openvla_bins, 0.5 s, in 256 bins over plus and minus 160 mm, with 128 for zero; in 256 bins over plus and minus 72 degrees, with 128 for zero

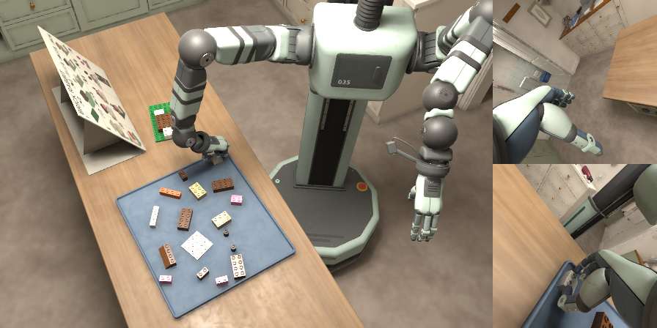R -95 -26 1556, -1 57 82, 88 -38 27, 17, tips 14 18 91, 14 57 92, 5 37 62, -8 34 55. L 369 117 1086, 0 57 82, 8 -82 57, 81, tips 13 10 103, 18 -89 104, 3 -89 105, -11 -90 102. Base. Camera 1280, 0 -58 -82

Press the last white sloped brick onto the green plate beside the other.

128 128 128 128 128 128 4 128 131 127 128 125 126 128 128 123 128 128 125 128 128 128 128 128 128 255 128 128 128 128 128 128 128 128 128 128 128 128 128 128 128
